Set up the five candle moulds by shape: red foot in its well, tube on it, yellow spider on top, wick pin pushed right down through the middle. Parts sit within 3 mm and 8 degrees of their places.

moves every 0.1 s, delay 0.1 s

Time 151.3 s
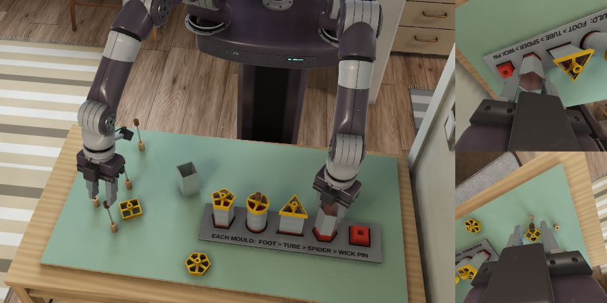C549 R428749429491597479408500539039e458658497 L564758425501600500422500562048e571660482

L501508501
L501508501
L501507501
L501506501
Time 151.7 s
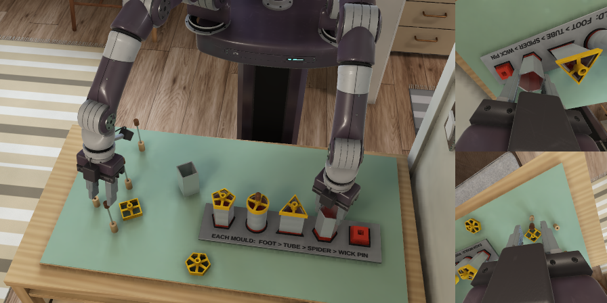C549 R428749429491597479408500539039e458658497 L565762426501600501422500562048e571662481

L500505501
hold
hold
hold
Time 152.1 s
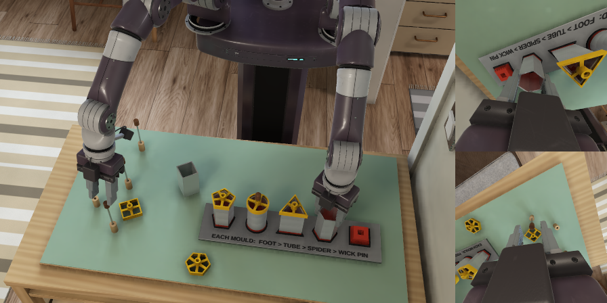C549 R428749429491597479408500539039e458658496 L565764426501600500422501562048e571663480

R502503503 L501501501500500501522
R503508504500501500500
R502514504 L500499501
R501518503
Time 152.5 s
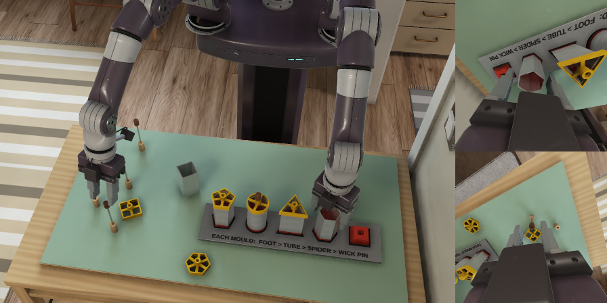C549 R428751429491597479408500539039e458658496 L565764425501600500422500562070e571664480

R500516502
R500510501500500500461 L501497502
R501504501 L501492501
R501500501 L501486501
